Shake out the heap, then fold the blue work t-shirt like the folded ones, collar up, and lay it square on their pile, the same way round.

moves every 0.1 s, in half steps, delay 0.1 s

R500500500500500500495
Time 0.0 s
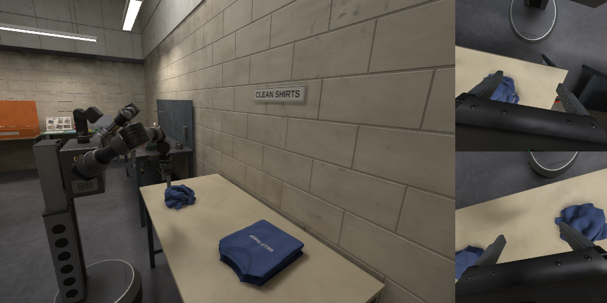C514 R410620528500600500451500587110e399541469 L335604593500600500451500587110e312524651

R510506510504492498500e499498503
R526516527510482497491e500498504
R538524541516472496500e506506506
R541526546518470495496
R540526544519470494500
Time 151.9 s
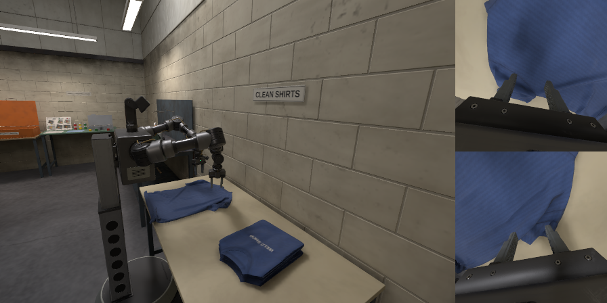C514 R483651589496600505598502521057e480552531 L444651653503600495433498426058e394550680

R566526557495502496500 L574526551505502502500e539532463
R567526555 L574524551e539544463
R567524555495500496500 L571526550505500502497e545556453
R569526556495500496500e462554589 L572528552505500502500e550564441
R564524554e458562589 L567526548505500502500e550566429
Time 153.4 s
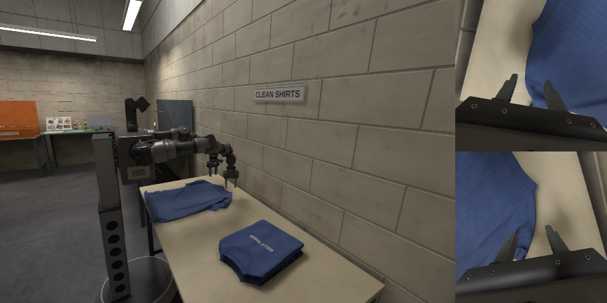C514 R504660607500600500598500520057e469568559 L468660670500600500433500426055e409568662

hold
R501534493500508500496 L506534499500500500497
R501566486500516500492 L511566496
R500590479500522500500 L512590493501498502500
R502584483500524500492 L513584495500498500497
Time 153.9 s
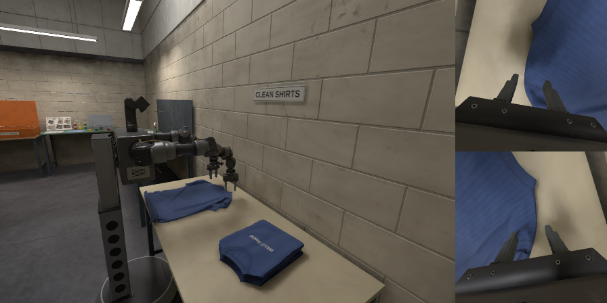C514 R504670605500600500599500511049e470575559 L469670669500600500433499426052e411577657

R499566489500520500500 L507566496
R498544496502512499500 L503544501
R497528499 L501528502502500499500
R497524499500502500500 L500524500
L502516499
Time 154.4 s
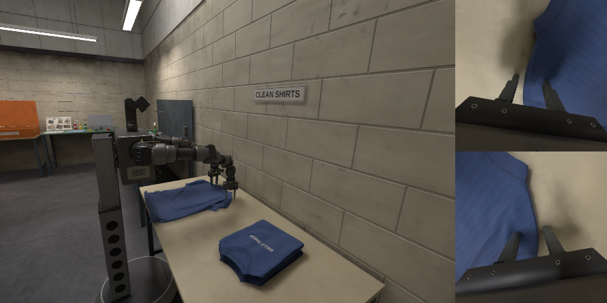C514 R504681604500600500600500501048e469584559 L470681669500600500433500426049e412589649

hold
R501506502 L500504500
hold
hold
hold
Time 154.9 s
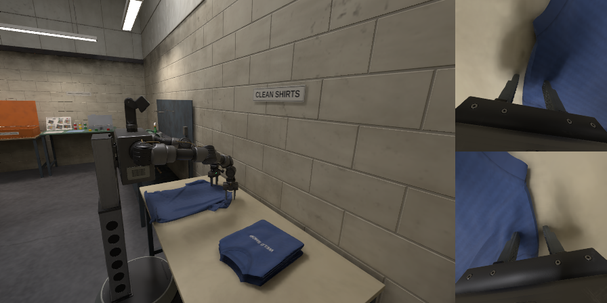C514 R504682604500600500600500501048e468585560 L470682669500600500433500426048e412590649

R500506500500500500490 L500504500500500500490
hold
hold
hold
R503506501
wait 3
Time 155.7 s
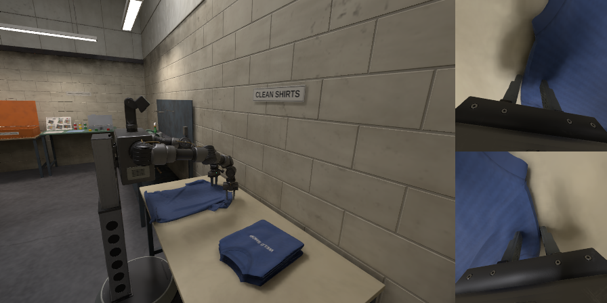C514 R504682604499600500600501501038e468585560 L470682668500600500433499426039e412590649

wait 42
R501506502499500498490 L502504504502500499490
hold
hold
L501504502
R502506499
hold
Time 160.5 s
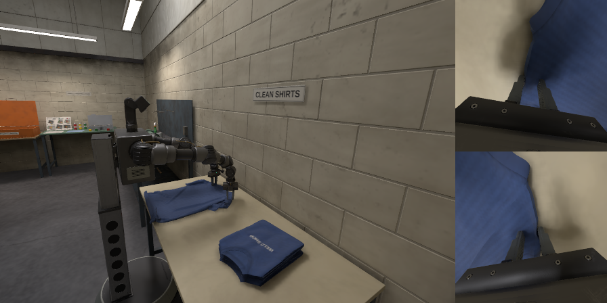C514 R504682604500600500600500501028e468585560 L470682668500600500433500426029e412589650

hold
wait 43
R502506499500498500490 L501504502500500500490
hold
hold
hold
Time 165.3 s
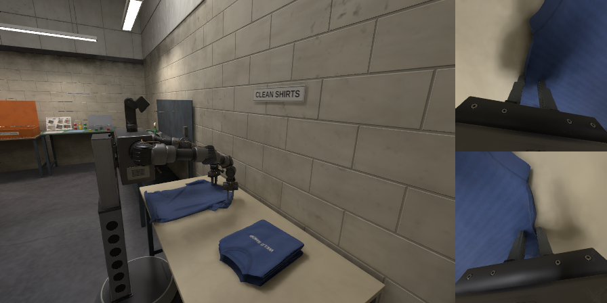C514 R504682604499600500600501501019e468585560 L470682668500600500433500426020e412589650

hold
hold
R503506501500500500492 L501504502500500500492
hold
hold
hold
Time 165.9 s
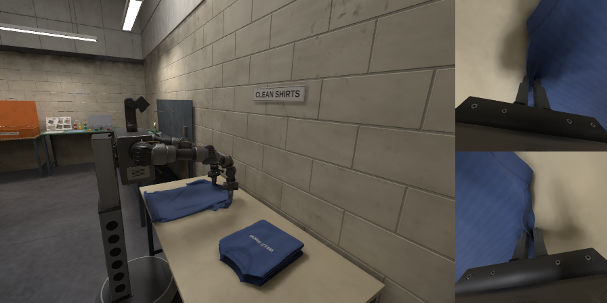C514 R504682604499600500600501501011e468585560 L470682668500600500433500426011e412589650

R500506500499500498494 L501504502500500500495
R500506500499500498494 L501504502500500500495
R498506501500500500500
hold
hold
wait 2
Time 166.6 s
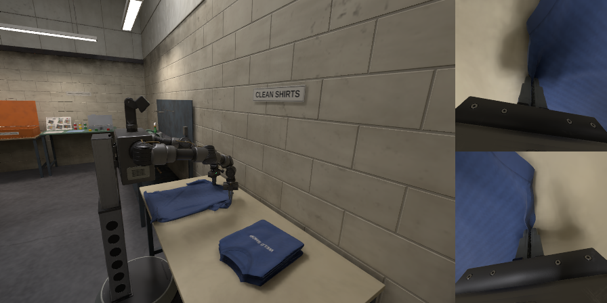C514 R505681604500600500600500501003e468585560 L470682668500600500433500426004e412589650

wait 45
R491480496504498500500 L490480499499498498500
R483452493508496498500 L481452494499498494500
R478424489510494497500 L475422491499498489500
R470410487510494497500 L468406483499500489500
R464404483508496498500 L462400480497500490500
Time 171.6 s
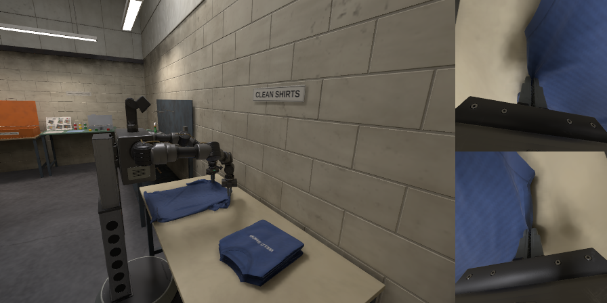C514 R501670602502600506600498504003e476572547 L466670667505600499434503425004e405575668

R459406479509496500500 L458402477495500491500
R456410478509496500500 L454408475495500491500
R454412475509498500500 L452410474495500491500
R452412474509498500500 L450410471496500493500
R451410472507498501500 L448410472496498493500
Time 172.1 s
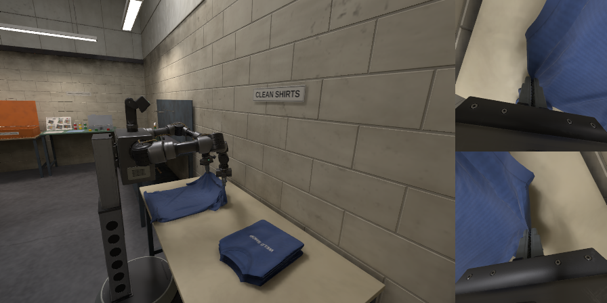C514 R490648597503599514600496506003e481557530 L455648661513599496435506425004e392558684

R452412474506498499500 L448410472495498496500
R453412476506498499500 L449410473495500496500
R453412476506498499500 L452410474497500495500
R454410475507498501500 L453410476497500495500
R455408477507498501500 L454406475497500495500
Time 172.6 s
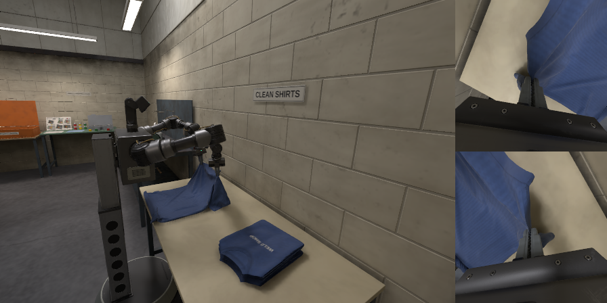C514 R479626591505598520600494507003e481544518 L443626655519598494435508424004e380545691

R458406477504498500500 L456404474497500495500e452436508
R459404479504498500500 L460404476496500493500e447422499
R462404480506498499500 L461404478497500495500e445420496
R462404480506498499500e468430458 L462404480497500495500e447432495
R463404479506498499500e462426459 L462402477497500495500e450444496
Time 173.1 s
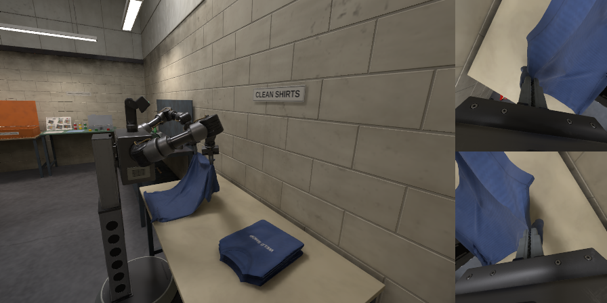C514 R469603585506596526599492509003e476530508 L433603649524597492436510424004e368529692

R464402481504498500500e463434461 L463402479497498495500e450448496
R465402483505498502500e467446461 L464402481497500495500e450446491
R465404483504498500500 L467404482497500495500e442436482
R468404483506498499500 L468404483497500495500e440436478
R468402483506498499500e451442461 L469402481497500495500e445444478
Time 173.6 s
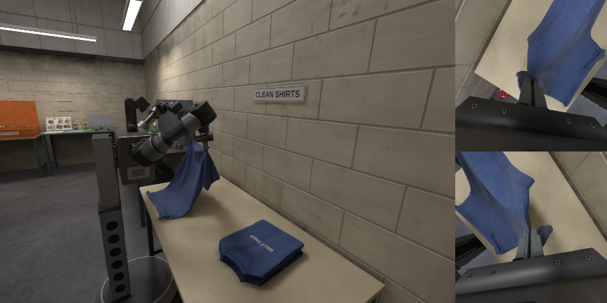C514 R461579581506595530599491510003e466515498 L425579644529595490437511423004e354514689

R470400482506498499500e447442461 L469400481497500495500
R470400482506496499500e447448465 L470400482497500495500e449452473
R468402483 L471400484497500495500e442446466
R475418488504498500500 L477418487e453456469
R487454493 L486454492499500498500
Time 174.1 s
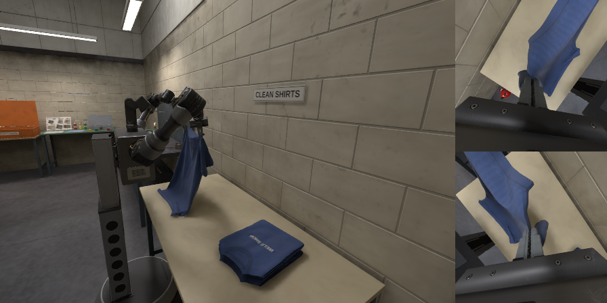C514 R453556577506593535599489511003e455503490 L418556640534593488437512423004e341503682

R496486497
hold
hold
hold
hold
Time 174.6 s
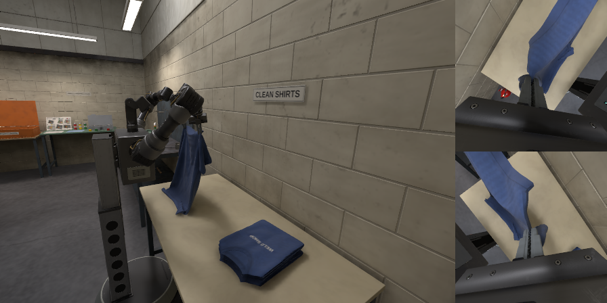C514 R453554577506593536599490511003e454503490 L418554640534593487437512423004e340502682

R496498497 L496498497
L496498497
hold
R500500500
hold
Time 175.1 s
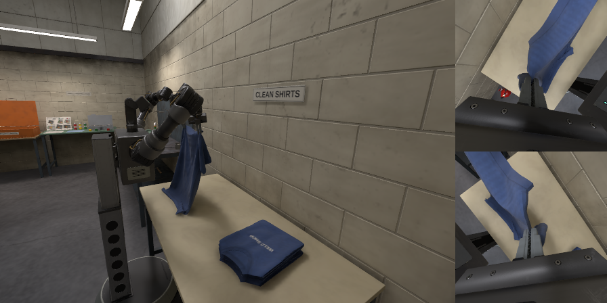C514 R453554577506593536599489511003e454503490 L417554640534593487437512423004e340502681

hold
R499498498
R499494498 L500496500
R500486500e500486500 L500486500e499486498
R500474500e500472500 L500472500e500472500
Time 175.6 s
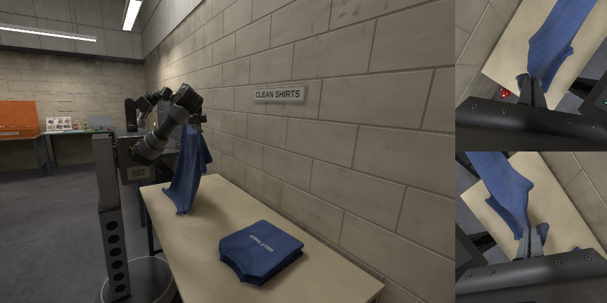C514 R453553576506593536599489511003e453502490 L417553640534593487437512423004e340501681

R500462500e503460501 L500460500e500458500
R499450498e498454501 L499452498e500454500
R499440498e494448501 L499442498e499448494
R498444501e494450501 L500444500e500450496
R498452501e498452501 L498450501e499452498
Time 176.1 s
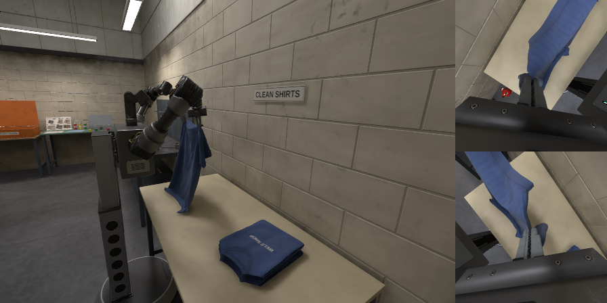C514 R453541576506593536599489511003e453491490 L417541640534593487437512423004e340490681

R500456500e501456502 L498456501e500454500
R500454500e500454500 L500454500e500454500
R500452500e500454500 L500452500e502454499
R500456500e500454500 L500454500e500454500
R500454500e500454500 L500454500e500454500
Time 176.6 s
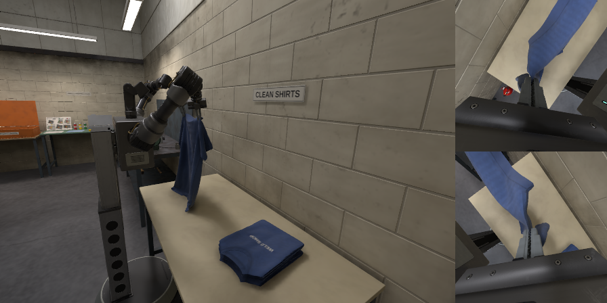C514 R453530576506593536599489511003e453480490 L417530640534593487437512423004e340479681

R500454500e500454500 L500454500e500454500
R500454500e500454500 L500454500e500454500
R500454500e500454500 L500454500e500454500
R499456498e502456499 L499456498e500454500
R499454498e500456500 L499454498e500454500
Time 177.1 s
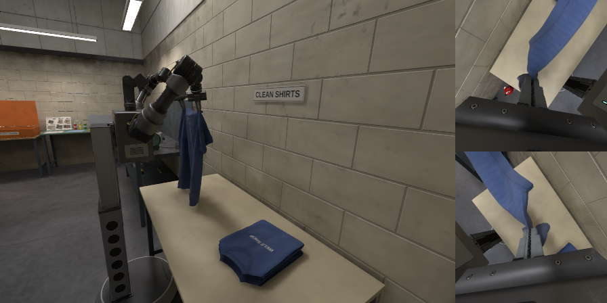C514 R453519577506593536599489511003e453469490 L417519640534593487437512423004e340467681

R499454498e500454500 L499454498e500456500
R500456500e500454500 L500456500e501456502
R498464501e504458500 L498464501e502458504
R498476501e506468499 L498474501e501468506
R500488500e504484500
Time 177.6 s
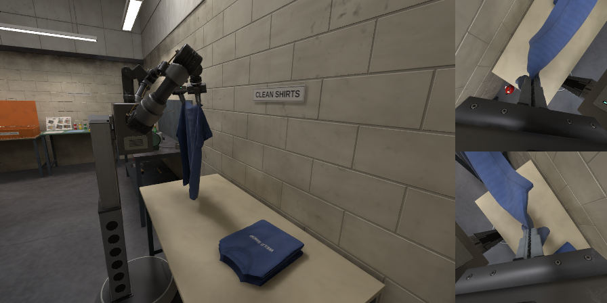C514 R452510577506593536599489511003e454458490 L417509640534593488437512423004e340457681

hold
hold
hold
hold
hold
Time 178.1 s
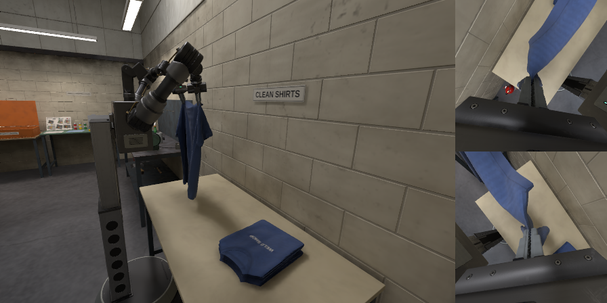C514 R453509576506593536599489511003e454458490 L417509640534593487437512423004e340457682

hold
hold
hold
hold
hold
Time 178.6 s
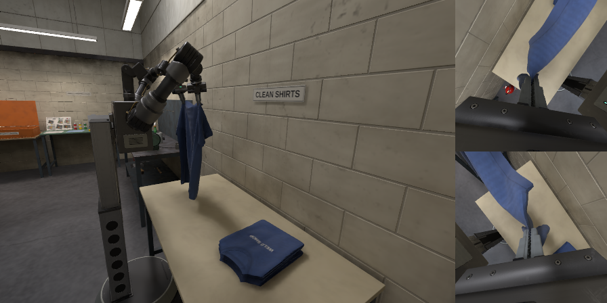C514 R453509577506593536599489511003e454458490 L417509640534593487437512423004e340457681

hold
hold
hold
hold
hold
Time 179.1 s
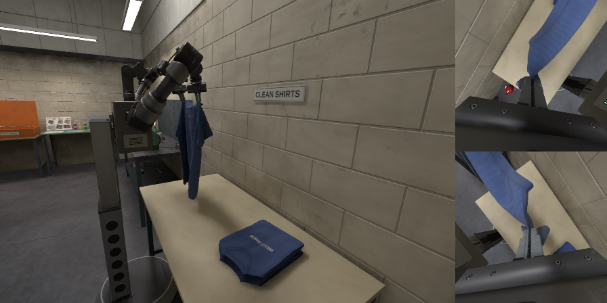C514 R453509576506593536599489511003e454458490 L417509640534593487437512423004e340457681

hold
hold
hold
hold
hold
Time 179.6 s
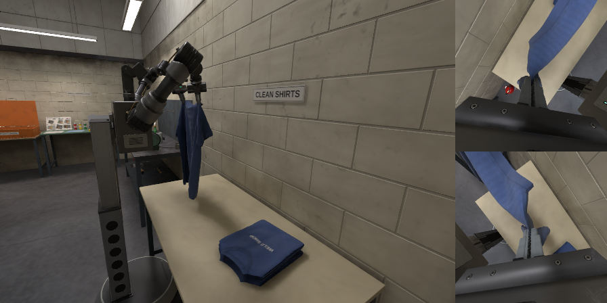C514 R453509576506593536599489511003e454458490 L417509640534593487437512423004e340457681

hold
hold
hold
hold
hold
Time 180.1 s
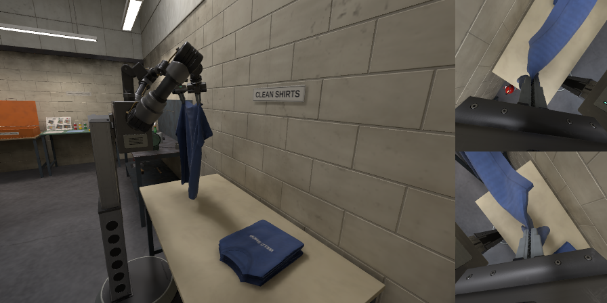C514 R453509576506593536599489511003e454458490 L417509640534593487437512423004e340457681

hold
hold
hold
hold
hold
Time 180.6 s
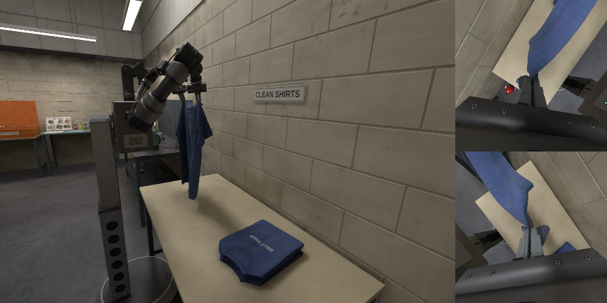C514 R453509576506593536599489511003e454458490 L417509640534593487437512423004e340457681

hold
hold
hold
hold
hold
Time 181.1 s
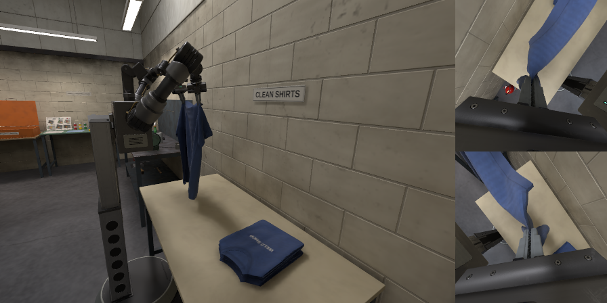C514 R453509576506593536599489511003e454458490 L417509640534593487437512423004e340457681

hold
hold
R527474517e484482516 L529474516
R543460524e473472522 L544462526
R494500497e485488490 L494500497
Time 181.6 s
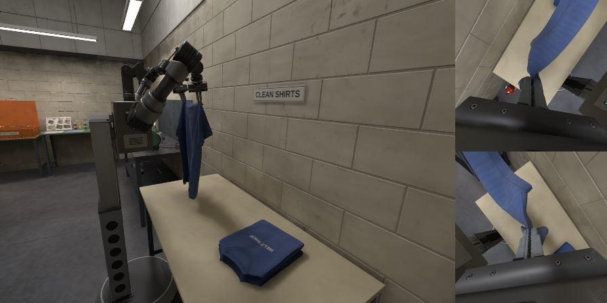C514 R457505579506593536599490511003e451455492 L421505642534593487437512423004e342455679

R417562452e505518447 L417562452
R413580450 L411580451
R478554485 L475554488
R553494530 L553492530e531498490
R606430560e481470554 L608430559e533456443
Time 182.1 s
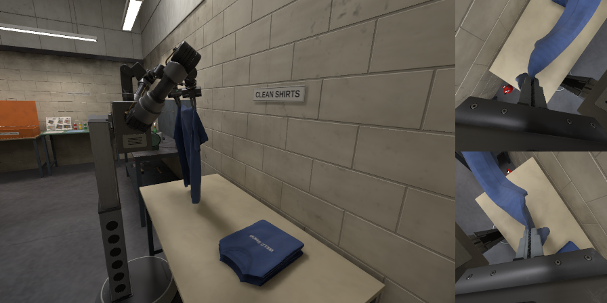C514 R448515574507593536599489511003e454459488 L413515638534593488437513423004e341460685

R625384570e452442574 L625384570e532428405
R551422527 L550422529
R438498466 L440498465
R352560417 L354560416
R375576430 L374576432
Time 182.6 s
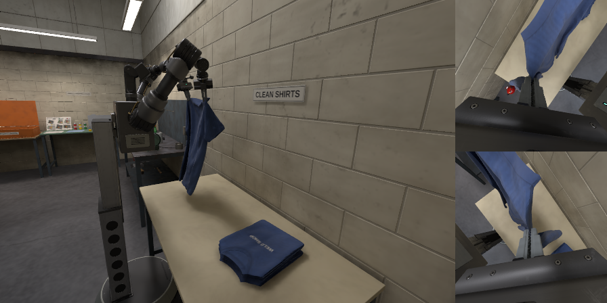C514 R453507577506593535599490511003e450455489 L417507640533593487437512423004e337454678

R465580478e529530482 L461578483
R559538534 L558538534
R618464565 L616464566e549482469
R628396571 L630396570e545448425
R565402535 L568400536e524452432
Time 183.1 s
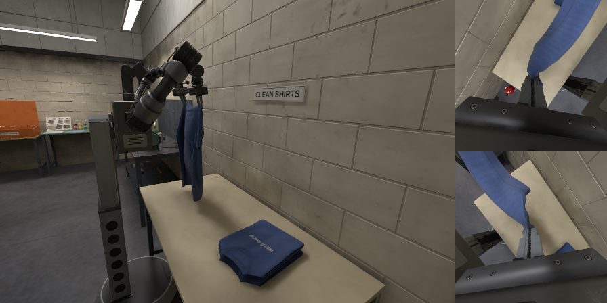C514 R463507582505594535599491511003e452455494 L427507646533594487437511423004e343454677

R451472472 L452470471e477492496
R362542423 L361540421e434526550
R354574416 L351574420e434536559
R437578464501500497500 L436578467
R537558521 L538558523
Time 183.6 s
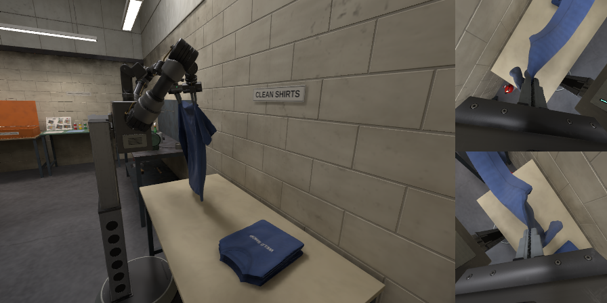C514 R443512571508593536599487511003e452458485 L407512634535593489438514423004e335457682

R609490561 L609488561
R631416572e474464565 L629416573
R591386550 L591388550
R481442490 L482444487
R377518433 L380518431e438508529
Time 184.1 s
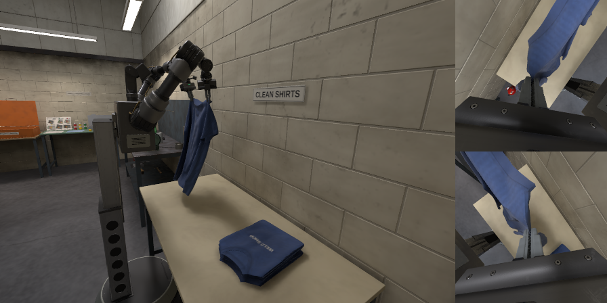C514 R465502584505594535599491511003e449453496 L430502647532594486437511423004e344452675

R365554424 L366552425
R445534466 L442534470
R523516513 L520514512
R552510528 L552510528
hold
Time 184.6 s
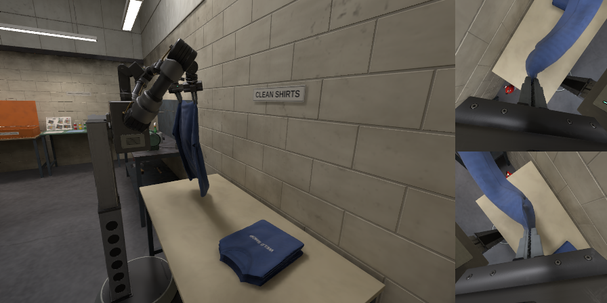C514 R452509576507593536599489511003e452457489 L416509639534593488437513423004e338456680

hold
hold
hold
hold
hold
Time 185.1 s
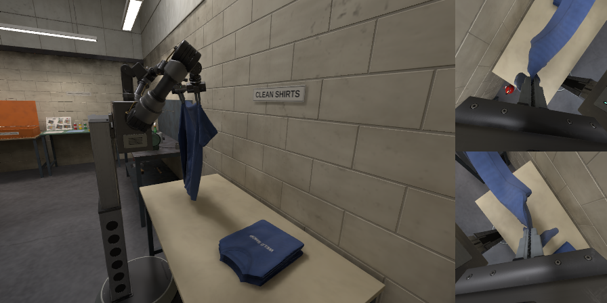C514 R451508575507593536599488511003e452457489 L415508639534593488437513423004e339456680

hold
hold
hold
hold
hold
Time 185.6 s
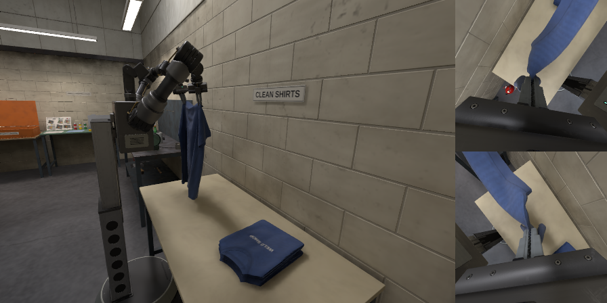C514 R453509577506593536599489511003e453457489 L417509640534593487437512423004e339456680

hold
hold
hold
hold
R500500500
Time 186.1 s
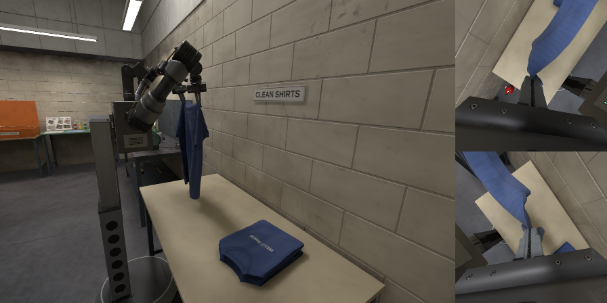C514 R453509577506593536599489511003e452457489 L417509640534593487437512423004e339456680

hold
hold
hold
hold
hold
